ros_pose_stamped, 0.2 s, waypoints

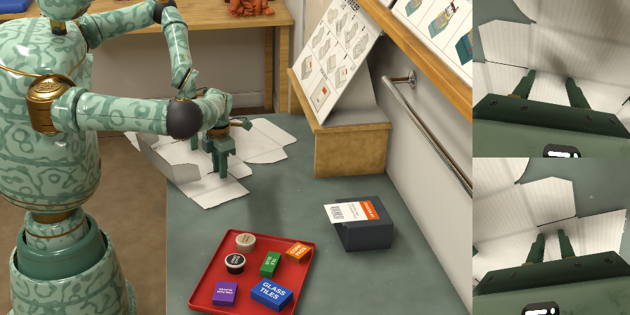R 496 -91 15, 1 2 -100, 36 -93 -1, 27. L 424 104 15, 0 0 -100, 37 -93 0, 61. Base. Camera 336 -1616 933, 12 86 -50, 99 -15 -3
right_pose: {position: {x: 0.4956, y: -0.0915, z: 0.0154}, orientation: {x: -0.983, y: -0.185, z: -0.005, w: 0.008}}
right_gripper: {position: 0.0271}
left_pose: {position: {x: 0.4242, y: 0.1036, z: 0.0150}, orientation: {x: -0.982, y: -0.187, z: -0.001, w: 0.000}}
left_gripper: {position: 0.0607}
base: {forward: 0.0000, left: 0.0000, turn_left: 0.000}

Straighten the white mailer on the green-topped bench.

right_pose: {position: {x: 0.4921, y: -0.1037, z: 0.0129}, orientation: {x: -0.989, y: -0.150, z: -0.001, w: 0.010}}
right_gripper: {position: 0.0274}
left_pose: {position: {x: 0.4367, y: 0.0968, z: 0.0135}, orientation: {x: -0.989, y: -0.150, z: -0.003, w: -0.006}}
left_gripper: {position: 0.0606}
